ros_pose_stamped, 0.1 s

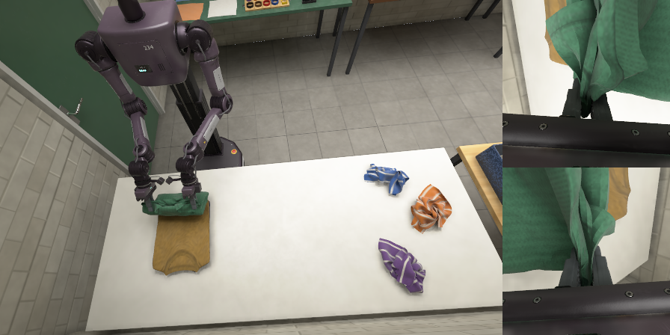R 627 -96 973, 60 -1 -80, 80 -1 60, 12. L 629 113 973, 60 -1 -80, -80 0 -60, 10. Base. Camera 978 458 2014, -45 -6 -89, 3 100 -9
right_pose: {position: {x: 0.6271, y: -0.0958, z: 0.9725}, orientation: {x: 0.673, y: 0.668, z: 0.223, w: 0.226}}
right_gripper: {position: 0.0123}
left_pose: {position: {x: 0.6286, y: 0.1126, z: 0.9729}, orientation: {x: -0.669, y: 0.673, z: -0.225, w: 0.222}}
left_gripper: {position: 0.0096}
base: {forward: 0.0000, left: 0.0000, turn_left: 0.000}

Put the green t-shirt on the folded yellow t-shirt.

right_pose: {position: {x: 0.6468, y: -0.0964, z: 0.9568}, orientation: {x: 0.680, y: 0.675, z: 0.202, w: 0.204}}
right_gripper: {position: 0.0077}
left_pose: {position: {x: 0.6489, y: 0.1126, z: 0.9561}, orientation: {x: -0.674, y: 0.680, z: -0.204, w: 0.205}}
left_gripper: {position: 0.0064}
